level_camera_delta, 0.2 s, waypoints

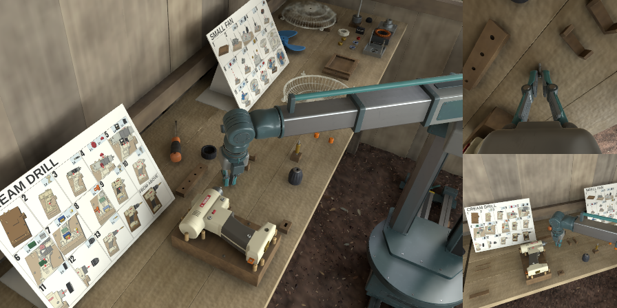R 39 902 884, -6 98 17, 95 0 31, 8. Base. Camera 920, 3 67 74, 100 -5 0

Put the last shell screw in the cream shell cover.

R500487499499500500492 B500500500
